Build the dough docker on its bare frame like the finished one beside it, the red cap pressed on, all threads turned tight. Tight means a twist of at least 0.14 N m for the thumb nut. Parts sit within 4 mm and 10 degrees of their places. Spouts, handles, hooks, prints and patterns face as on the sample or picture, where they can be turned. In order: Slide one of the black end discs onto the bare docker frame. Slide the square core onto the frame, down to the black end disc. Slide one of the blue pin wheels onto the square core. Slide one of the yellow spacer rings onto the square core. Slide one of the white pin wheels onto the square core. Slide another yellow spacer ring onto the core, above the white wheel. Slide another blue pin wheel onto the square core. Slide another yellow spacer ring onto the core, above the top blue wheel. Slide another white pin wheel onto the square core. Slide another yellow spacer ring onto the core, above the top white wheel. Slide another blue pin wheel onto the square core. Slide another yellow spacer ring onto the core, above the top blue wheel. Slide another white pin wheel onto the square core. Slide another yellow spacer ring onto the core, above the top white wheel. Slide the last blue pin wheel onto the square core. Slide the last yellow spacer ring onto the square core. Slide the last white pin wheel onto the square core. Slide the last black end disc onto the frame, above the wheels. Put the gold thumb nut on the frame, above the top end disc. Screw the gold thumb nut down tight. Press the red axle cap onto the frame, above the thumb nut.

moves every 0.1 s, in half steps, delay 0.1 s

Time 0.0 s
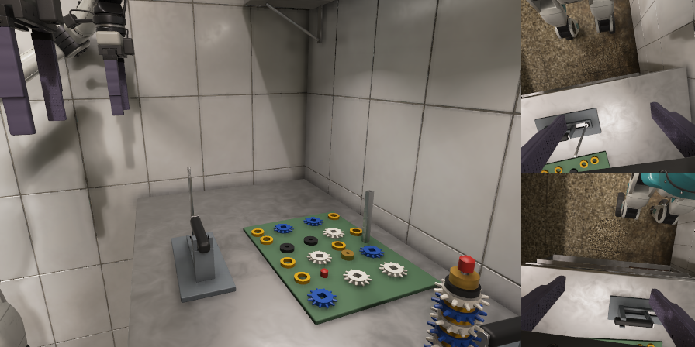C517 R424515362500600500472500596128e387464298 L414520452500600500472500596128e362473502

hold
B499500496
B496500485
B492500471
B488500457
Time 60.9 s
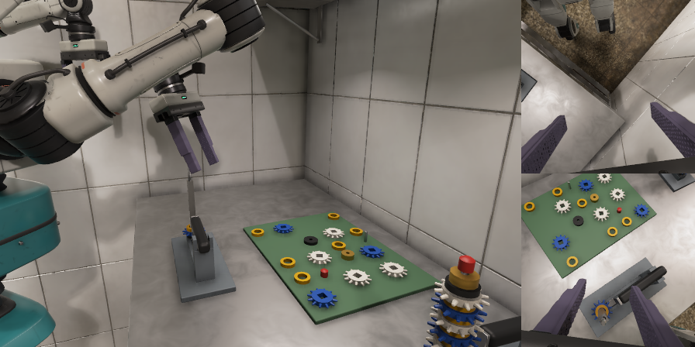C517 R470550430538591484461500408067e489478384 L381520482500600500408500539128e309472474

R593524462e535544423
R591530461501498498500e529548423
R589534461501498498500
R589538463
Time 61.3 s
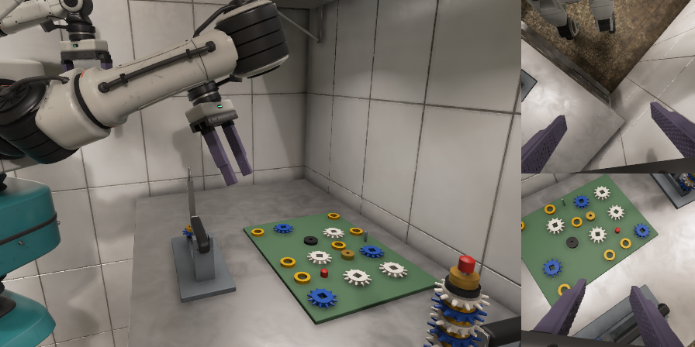C517 R491555421538591484462500407067e497488366 L381520482500600500408500539128e309472474

R588542464499498497500
R586544464
R586544464501498498500
R586544464
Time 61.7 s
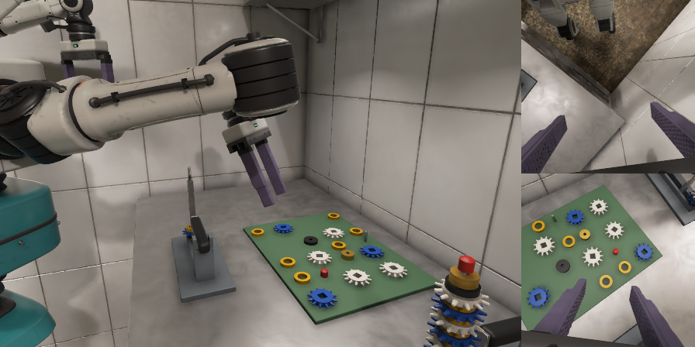C517 R508563414539591484463500407067e500500352 L381520482500600500408500539128e309472474

R585548466501498498500
R583550465
R583550465499498497500
R583550467
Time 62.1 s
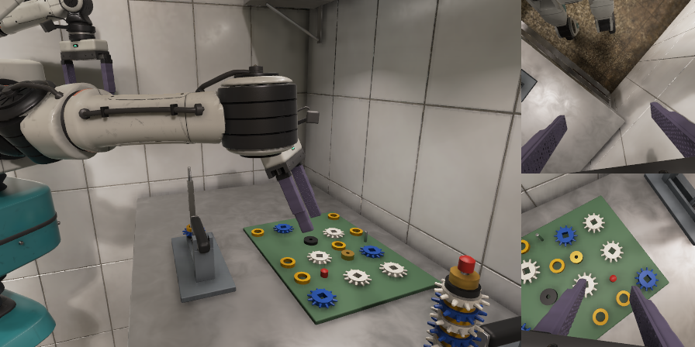C517 R529575405539591485465500407067e499510341 L381520482500600500408500539128e309472474

R580554468501498498500
R578556467
R565552473
R545544483
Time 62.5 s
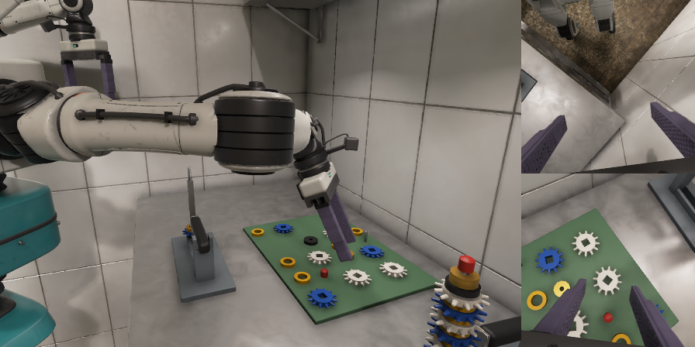C517 R546587397539591485465499406067e498514337 L381520482500600500408500539128e309472474

R526530493
hold
R502502501
hold
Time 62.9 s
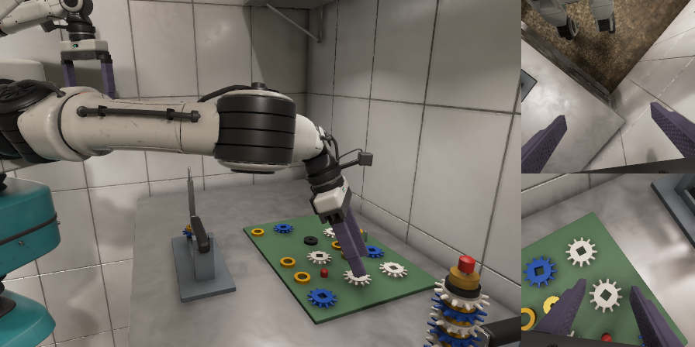C517 R551593395540591485466500406067e498514337 L381520482500600500408500539128e309472474

hold
R500518500
R502534501
R502536501
R500528500
